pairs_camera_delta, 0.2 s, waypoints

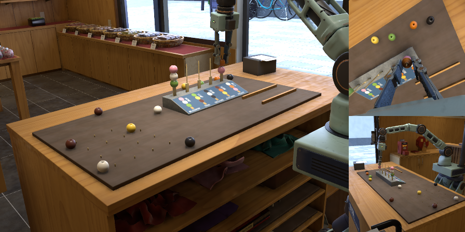R 189 -230 1502, -2 89 46, 89 -20 41, 28. Base. Camera 468, -5 -93 -35

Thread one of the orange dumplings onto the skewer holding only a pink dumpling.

position x=+0 y=+4 z=+2 rotation rx=+0.1 ry=+0.0 rz=+0.1 grip=-6 | base forward=+0 left=+0 turn_left=+0.0
